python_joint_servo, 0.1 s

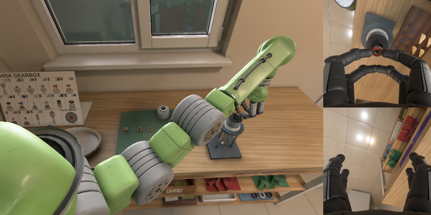R joints 30 0 95 22 108 161 28, 473 -426 185, 0 0 -100, 64 77 0, 126, tips 18 -74 147, 18 74 147, -18 74 147, -18 -74 147. L joints -25 57 43 12 60 -147 -50, 626 -51 251, 0 0 -100, 70 72 0, 15, tips 18 15 132, 18 -16 131, -18 -6 131, -18 5 131. Torso joints 700. Base. Head 28 46. Camera 106 36 708, 61 33 -72, 47 -88 0
right.servo_j([0.528, -0.002, 1.662, 0.392, 1.892, 2.813, 0.488])
right.gripper.move(0.126)
right.move_thumb(0.018, -0.074, 0.147)
right.move_index(0.018, 0.074, 0.147)
right.move_middle(-0.018, 0.074, 0.147)
right.move_ring(-0.018, -0.074, 0.147)
left.servo_j([-0.428, 1.001, 0.746, 0.217, 1.040, -2.573, -0.870])
left.gripper.move(0.015)
left.move_thumb(0.018, 0.015, 0.132)
left.move_index(0.018, -0.016, 0.131)
left.move_middle(-0.018, -0.006, 0.131)
left.move_ring(-0.018, 0.005, 0.131)
torso.move(0.700)
base.move(0.000, 0.000, 0.000)
head.move(0.489, 0.799)

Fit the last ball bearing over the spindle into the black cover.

left.servo_j([-0.428, 0.995, 0.746, 0.222, 1.037, -2.569, -0.873])
left.gripper.move(0.001)
left.move_thumb(0.018, 0.009, 0.128)
left.move_index(0.018, -0.006, 0.126)
left.move_middle(-0.018, 0.003, 0.126)
left.move_ring(-0.018, -0.003, 0.126)
